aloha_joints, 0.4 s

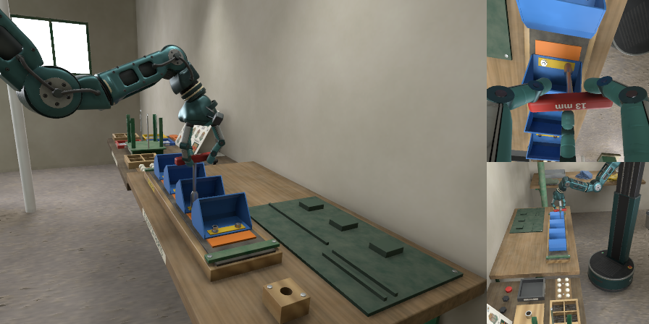R joints 24 32 80 -21 -80 -143, 547 -239 1040, 3 6 -100, -47 88 3, 49, tips 0 -33 153, 28 16 152, -29 17 152. Torso joints 841. Base. Camera -144 -627 1242, 90 34 -26, 36 -93 4
[0.418, 0.561, 1.402, -0.360, -1.397, -2.497, 0.33, 0.000, -0.033, 0.153, 0.028, 0.016, 0.152, -0.029, 0.017, 0.152, 0.841, 0.000, 0.000, 0.000]

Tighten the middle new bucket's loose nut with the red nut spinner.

[0.465, 0.754, 1.062, -0.389, -1.567, -2.110, 0.48, 0.000, -0.044, 0.153, 0.038, 0.022, 0.152, -0.038, 0.022, 0.152, 0.841, 0.000, 0.000, 0.000]
